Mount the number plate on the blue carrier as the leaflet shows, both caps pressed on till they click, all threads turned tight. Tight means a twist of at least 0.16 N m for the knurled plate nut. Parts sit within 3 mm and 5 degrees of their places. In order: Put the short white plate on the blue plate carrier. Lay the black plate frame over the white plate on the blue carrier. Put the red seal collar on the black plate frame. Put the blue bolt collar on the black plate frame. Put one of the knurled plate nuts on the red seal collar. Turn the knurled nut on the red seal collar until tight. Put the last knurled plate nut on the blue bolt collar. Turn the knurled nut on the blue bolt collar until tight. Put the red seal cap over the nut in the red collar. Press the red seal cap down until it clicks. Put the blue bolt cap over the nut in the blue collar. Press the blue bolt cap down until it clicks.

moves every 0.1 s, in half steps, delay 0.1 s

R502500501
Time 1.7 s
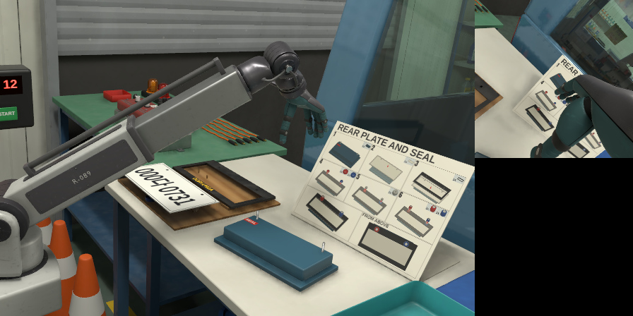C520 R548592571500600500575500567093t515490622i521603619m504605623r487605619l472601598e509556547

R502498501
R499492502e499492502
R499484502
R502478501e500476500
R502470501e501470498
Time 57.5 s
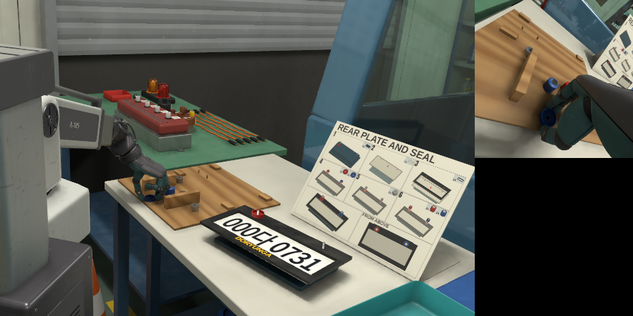C520 R452653598501600500596499529031t515521622i524566623m506567623r491531578l482532570e423595563

Rm500493500
Rm500493499
Rm500495499
Rt500507499i500495499m500497498r500500499l501500500
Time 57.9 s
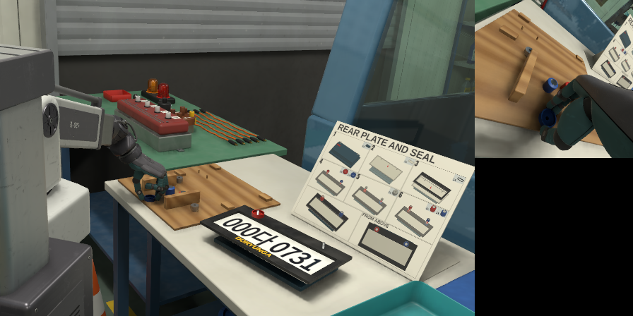C520 R452653598501600500596499529029t515520622i524566623m507563624r491531578l482532570e423595563

Rt501510498i500494499m499497498r501499496l501500497
Rl502499496
R500500500t501508499m500496499r500499496l501499496
R500490500i499496499r500499496l501499496
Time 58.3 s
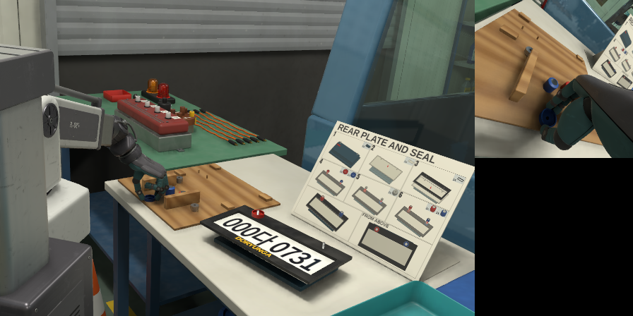C520 R452653598501600500596499529027t515522622i524564623m506563623r492531576l483531567e423595563

R508472497r500499496
R517448492r500499496l501500498
R529430482r500499496l500501498
R541416475
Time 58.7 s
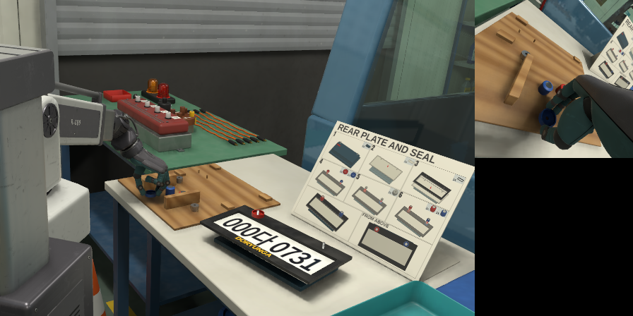C520 R453647597500600500596500529027t515521622i524564623m507563623r492530571l483530563e425590561

R558418467500502500500
R575434463500504500500r500500497
R590458459500508500500
R598482456500510500500
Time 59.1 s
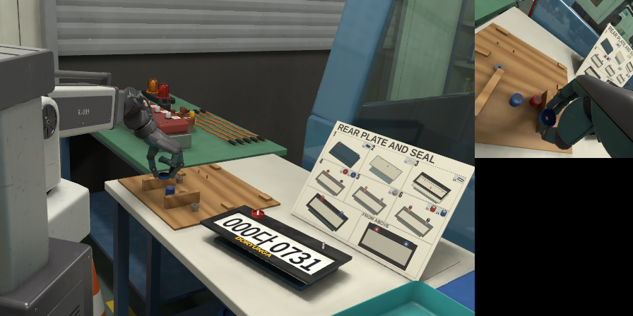C520 R465631590500600500596500528027t515521622i524564623m507563623r492529569l483531561e434576555

R601494453500510500500
R602498452499512498500
R601498451500512497500
R599498448500512497500
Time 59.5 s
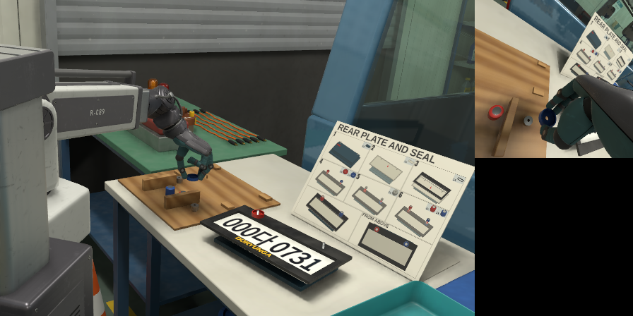C520 R483628581499600500598501522027t515521622i524564623m507563623r492529568l483531561e450574548

R597498446499512498500
R596500444499510498500
R597500442499510498500
R595498440499512498500
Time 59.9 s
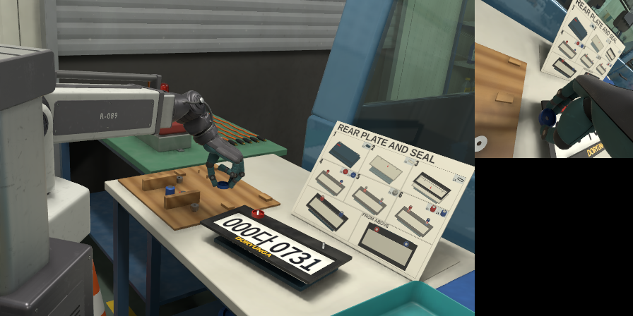C520 R506627568499600500599501513027t515521622i524564623m507563623r492529568l483531561e466574540

R593498440499512498500
R590498437499512498500
R590498434500512497500
R589496432500512497500
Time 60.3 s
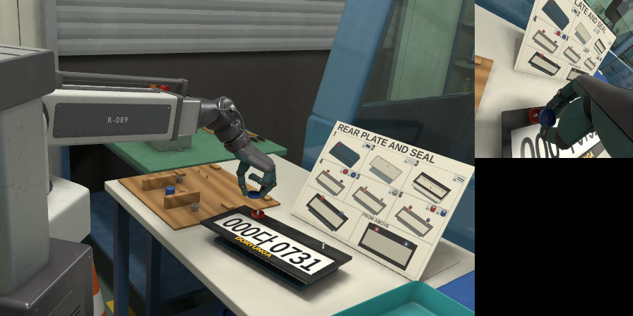C520 R526627555499600500600501504027t515521622i524564623m507563623r492529568l483531561e482573532

R587496429499512498500
R584498429499512498500
R583498427499512498500
R581498426500512500500
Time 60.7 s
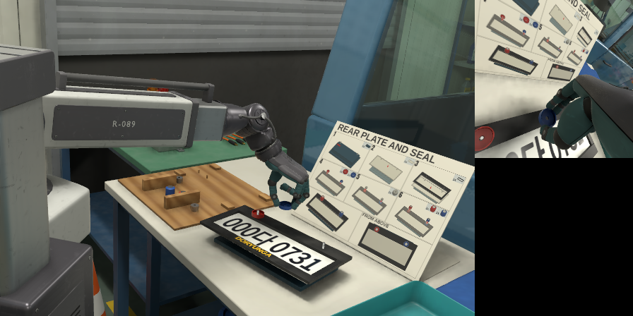C520 R544626540500600500600500496027t515521622i524564623m507563623r492529568l483531561e497573522

R577498426500512500500
R568500431499510498500
R550510448499508498500
R528524470
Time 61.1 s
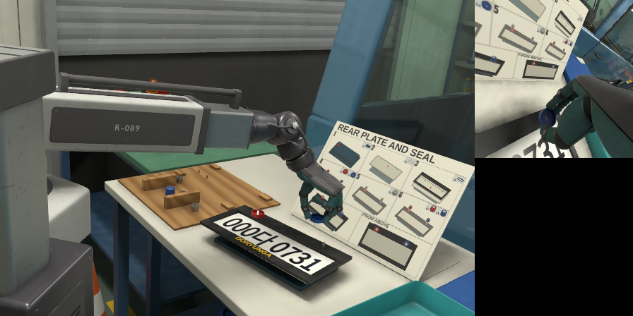C520 R561625524499600501599501488027t515521622i524564623m507563623r492529568l483531561e511573511

R509528493499502498500
hold
R500504503
hold
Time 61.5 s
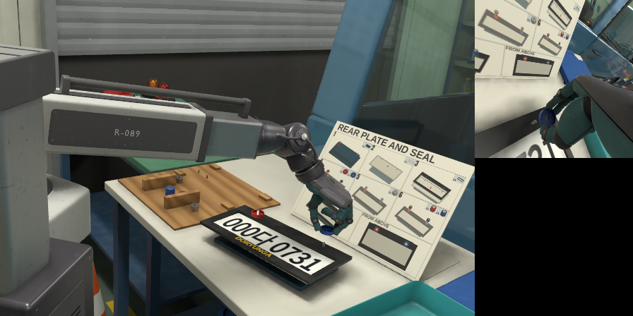C520 R564630520500600500599500486027t515521622i524564623m507563623r492529568l483531561e515576509

hold
hold
hold
R498498504
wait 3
R501508507
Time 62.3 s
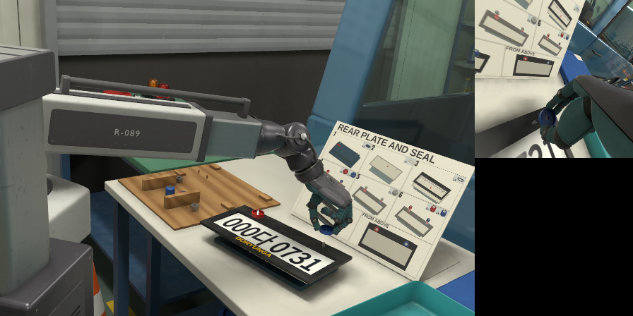C520 R564630520500600500599500486027t515521622i524564623m507563623r492529568l483531561e514576509

R499514511497500500500
R500520510
R499526506
R500526503
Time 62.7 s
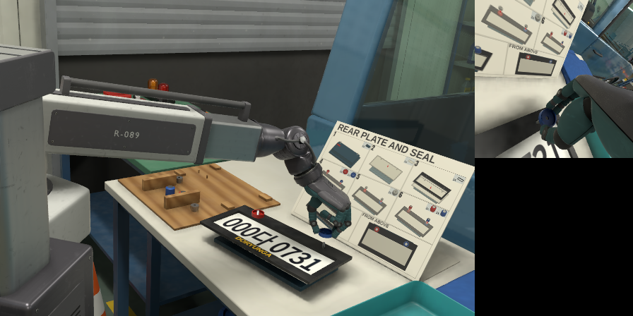C520 R564633521500600499599500486027t515521622i524564623m507563623r492529568l483531561e515578510

R500522503
R498522501
R498522501
R501522502
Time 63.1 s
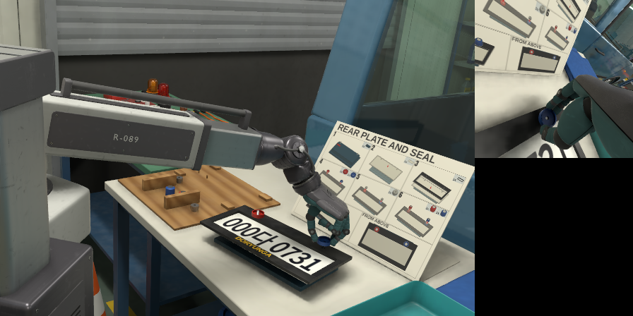C520 R564638521500600499599500486027t515521622i524564623m507563623r492529568l483531561e515583510

R501520502
R500512503
hold
hold
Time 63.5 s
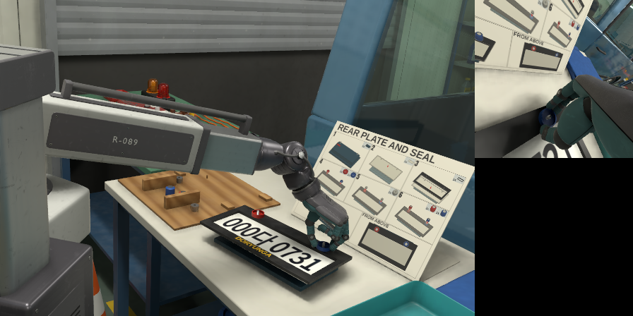C520 R564641521500600499599500486027t515522622i524564623m507563623r492529568l483531561e515586511

Rt500504499i500498500m500498500r500500499
Rt501500500i500499500m501500500r500500501l500500501
Rt500499500i500501500m500501500r499500500l500500499
Rr500500499l501500500
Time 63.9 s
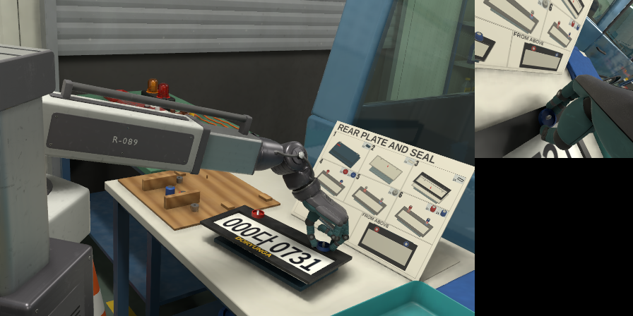C520 R564641521500600499599500486028t515521622i524564623m507563623r492529569l482531561e515586511

Rt500499500i500503500m500502500r500500499l501500500
Rt500498500i500502500m500502500
Rt500494500i500505500m500506500
R498498501i500503499m500506500
R491472507t500494500m500505500
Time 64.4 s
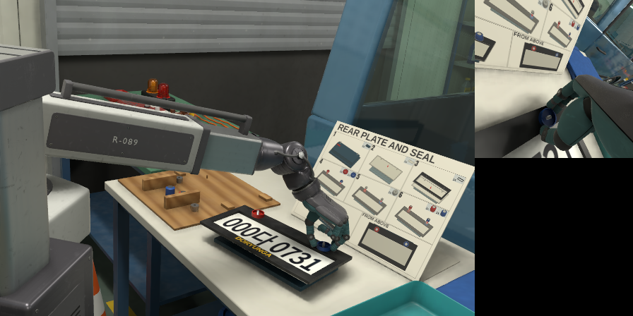C520 R564641521500600499599500486031t515520622i524567623m507565623r492529568l483531560e515586511

R481444518t500498500i500502500r500500502l500500502
R461438541500496500500t500503500i500503500m500504500r500501503l499501504
R444450565500490500500t500505500m500503500r499502505l500501507
R435472582500482500500t500505500r499502505
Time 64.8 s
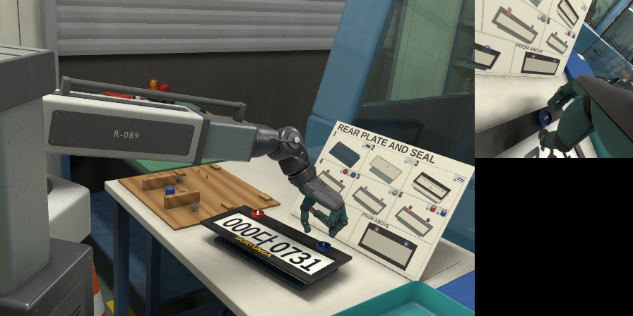C520 R560632525500600499599500487041t515515622i524571623m507572623r492529570l482531562e511578513

R433492586500474500500t500504500l500500503
R431500587501472502500t500503500r500500502l500501502
R426502584501472502500r500500502l500501502
R421502580501472502500i499501500
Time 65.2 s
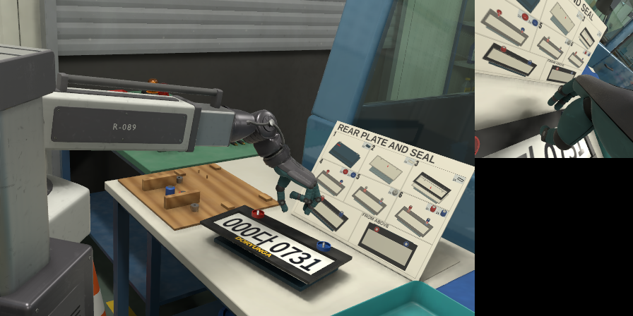C520 R546628542501600499600499503037t515521622i524572623m507574623r491531576l482532567e498575523

R416500577501472502500r500500501
R413500571501472502500l500500501
R410502566501472502500
R406502562501472502500l500500501
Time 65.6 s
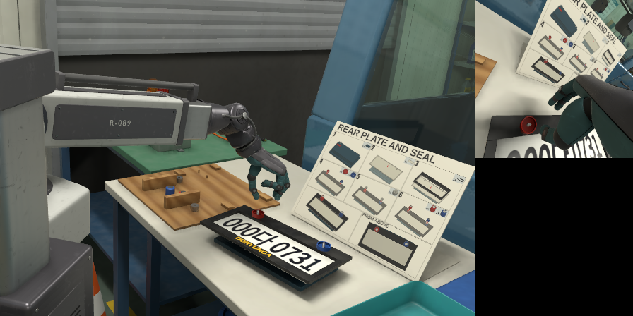C520 R528628558501600499597500523037t515522622i523573623m507574623r491531578l482533569e485575531

R405502557501474502500
R403502551501474502500l500500501
R402504550501474502500
R402510550501480502500
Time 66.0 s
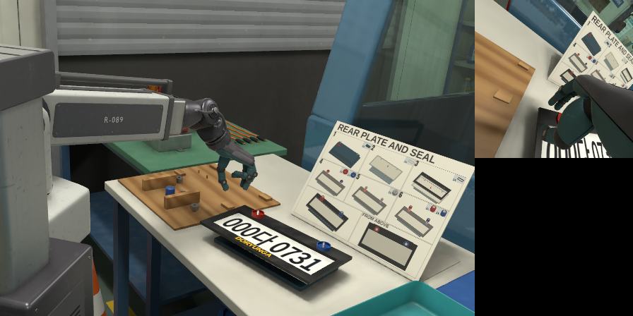C520 R508628570501600499591499541037t515522622i523573623m507574623r491531578l482533569e469575536

R406520552501484502500
R420536550l501500501
R441548544
R467550526
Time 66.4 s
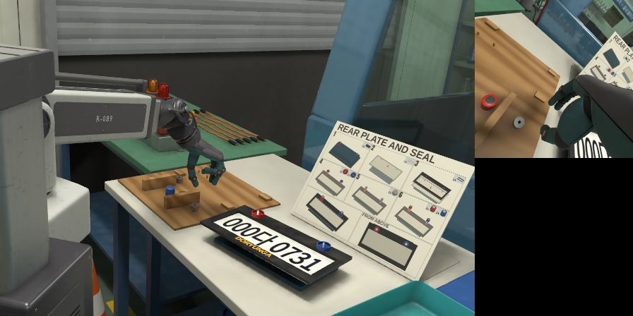C520 R488633580501600500586499552037t515522622i523573623m507574623r491531578l482532570e455578541

R489544509l500500501
R500526503
hold
hold
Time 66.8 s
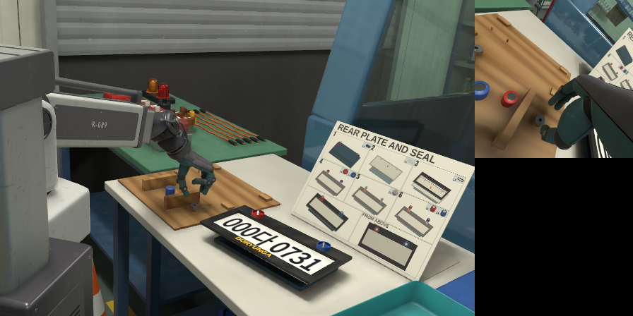C520 R484641584501600500586499552037t515522622i523573623m507574623r491531578l482532570e452585544

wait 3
R503502500
hold
R502500499
hold
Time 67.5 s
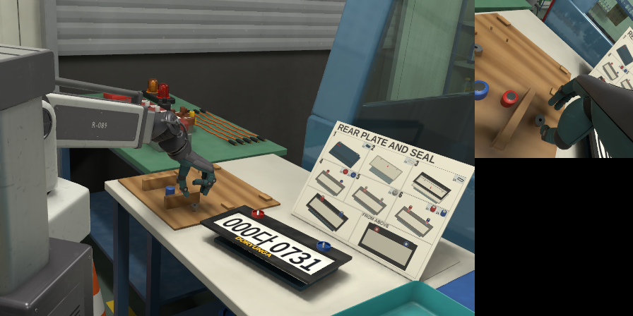C520 R484641584500600500586500552037t515522622i523573623m507574623r491531578l482532570e452585544

R501500502
R501504502
R500518503
R500534503
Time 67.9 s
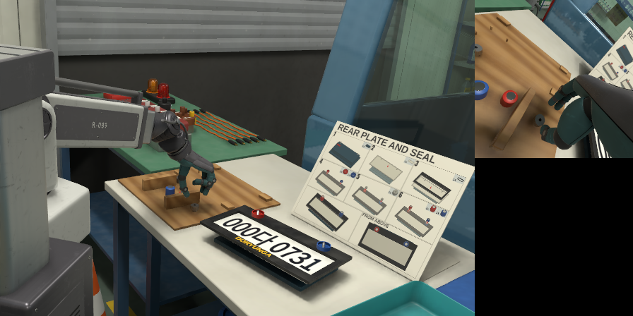C520 R484641584500600500586500552037t515522622i523573623m507574623r491531578l482532570e452585544

R500538503
R500534500
R501528502
R501524502
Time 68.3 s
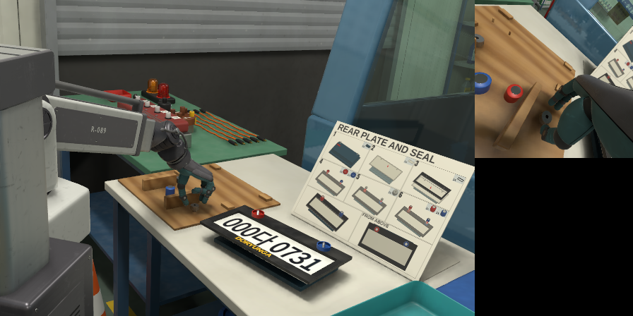C520 R484648584500600500586500552037t515522622i523573623m507574623r491531578l482532570e452591545

R501514502
hold
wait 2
Rt500503500i500498500m499496500
Rt500505500i500497500m499495500
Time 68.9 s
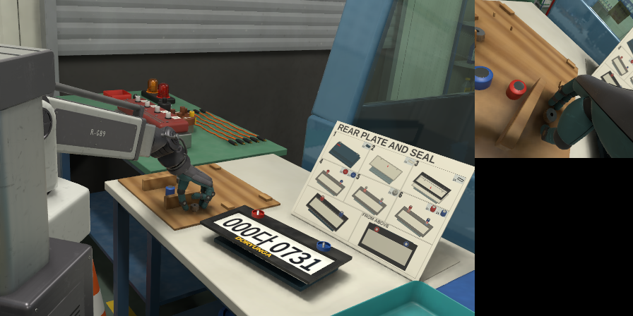C520 R484652584500600500586500552037t515522622i523573623m507574623r491531578l482532570e452594545

Rt500505500m500495500
Rt500504500i500497500m500495500
Rt500504500i500497500m500495500
Rt500504500i500497500m500495500
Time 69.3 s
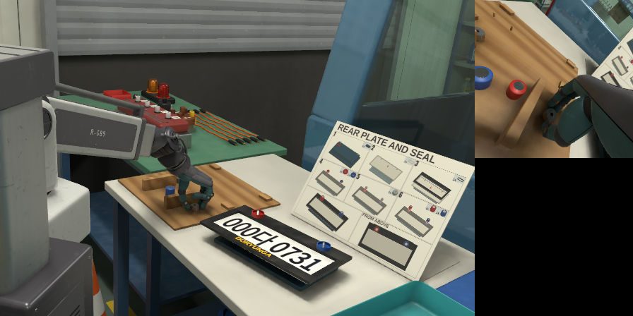C520 R484652584500600500586500552027t515527622i523570623m506567623r491531578l482532570e452594545

Rt500504500i500497500m500495500
Rt500504500i500497500m500495500
Rt500499500i500497501m500499500
Ri500497500m500500499
